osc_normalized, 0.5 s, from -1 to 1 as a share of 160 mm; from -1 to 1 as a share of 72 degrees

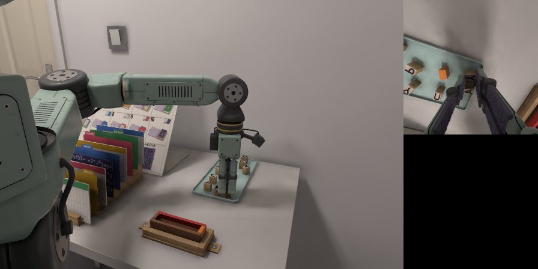R 683 -91 43, 0 1 -100, -94 -35 0, 20. Base. Camera 116 -279 387, 86 40 -33, 42 -91 0

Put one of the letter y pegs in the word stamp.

[-0.006, 0.001, 0.207, -0.008, -0.027, 0.041, 0.71, 0.000, 0.000, 0.000]
